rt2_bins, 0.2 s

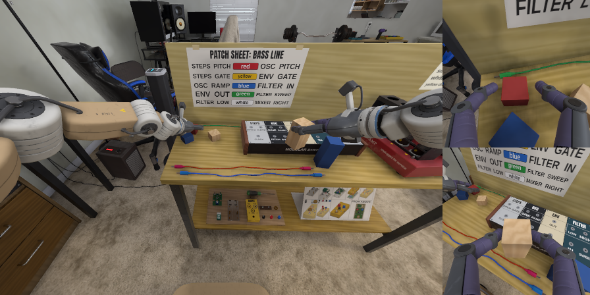R 492 -237 175, 76 35 -56, 42 -91 0, 37, tips 0 -27 146, 0 27 146. L 707 130 35, 82 -18 -54, -21 -98 0, 60, tips 0 39 146, 0 -38 147. Base. Head 0 41. Camera 122 -1 423, 75 0 -66, 0 -100 0

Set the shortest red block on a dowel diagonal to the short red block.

0 128 128 128 128 128 128 209 128 128 128 128 128 128 128 128 118 128 128 128 133 128 128 128 128 128 128 128 128 128 128 128
